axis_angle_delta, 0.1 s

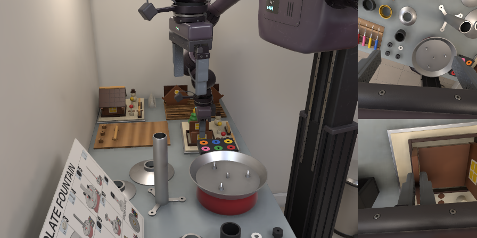R 256 -219 63, 0 0 -100, -31 -95 0, 7. L 474 170 427, 0 0 -100, 0 -100 0, 110. Base. Camera 741 804 665, -32 -84 -43, -93 36 0

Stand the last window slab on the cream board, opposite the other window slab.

right position: 0.0 0.0 -0.1; gripper: 1.9
left position: 0.0 0.0 0.0; rotation: -0.97 0.23 0.02 0.1
base: 0.0 0.0 0.0
